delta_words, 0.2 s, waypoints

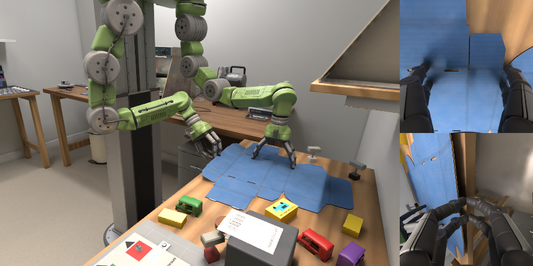R 75 403 849, 57 75 -35, -63 67 40, 0, tips 18 -5 145, 18 5 146, -18 8 146, -18 -2 143. L 303 404 827, 0 100 0, 87 0 -50, 126, tips 19 75 146, 18 -74 146, -18 -74 146, -18 75 146. Base. Camera 1199, 1 34 94, 100 -3 0

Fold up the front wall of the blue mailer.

R right 10 up 14 near 5 tipaway 1 tipleft 2t500524485i500463474m500461473r500532477 L left 1 down 8 away 2 cw 1t500499500i500503501m500502501r500499500 B499500500
